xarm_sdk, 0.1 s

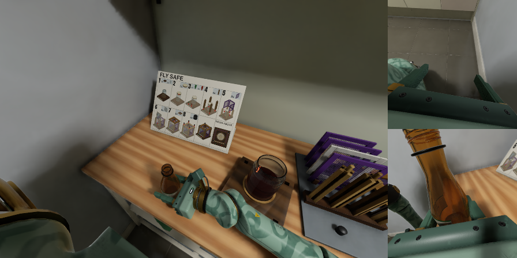R 310 231 900, -5 97 -26, 100 5 -1, 58. L -97 336 468, -71 -1 -71, 12 98 -13, 110. Base. Head 28 42. Camera 150 39 1354, 66 35 -67, 47 -88 0
right.set_servo_cartesian([309.7, 230.7, 900.3, -178.8, -75.2, 91.7])
right.set_gripper_position(447)
left.set_servo_cartesian([-97.0, 336.1, 467.8, -169.7, -44.2, 165.9])
left.set_gripper_position(850)
base.move(0.0, 0.0, 0.0)
head.move(27.9, 42.0)

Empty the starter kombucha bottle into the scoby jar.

right.set_servo_cartesian([310.0, 230.8, 900.0, -179.1, -75.0, 92.3])
right.set_gripper_position(369)
left.set_servo_cartesian([-97.1, 336.2, 467.8, -169.7, -44.2, 165.9])
